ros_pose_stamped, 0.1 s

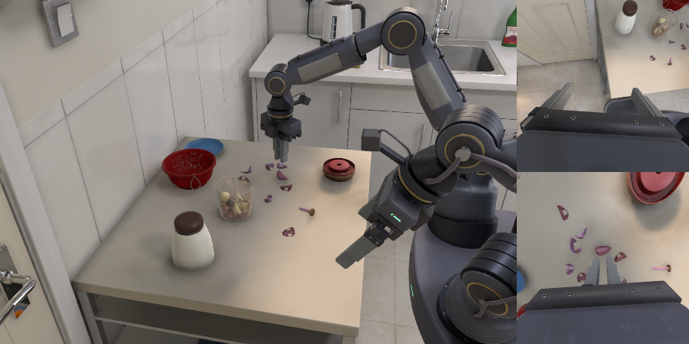R 532 -252 957, 0 0 -100, -83 56 0, 12. L 310 283 1150, 53 -12 -84, -21 -98 0, 110. Base. Camera 315 846 1610, 21 -82 -53, -97 -23 -3
right_pose: {position: {x: 0.5317, y: -0.2520, z: 0.9565}, orientation: {x: 0.471, y: -0.882, z: -0.002, w: 0.001}}
right_gripper: {position: 0.0124}
left_pose: {position: {x: 0.3097, y: 0.2826, z: 1.1504}, orientation: {x: 0.953, y: -0.101, z: 0.283, w: 0.031}}
left_gripper: {position: 0.1100}
base: {forward: 0.0000, left: 0.0000, turn_left: 0.000}

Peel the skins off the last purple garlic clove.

right_pose: {position: {x: 0.5269, y: -0.2550, z: 0.9348}, orientation: {x: 0.471, y: -0.882, z: -0.002, w: 0.000}}
left_pose: {position: {x: 0.3097, y: 0.2827, z: 1.1504}, orientation: {x: 0.953, y: -0.101, z: 0.283, w: 0.031}}
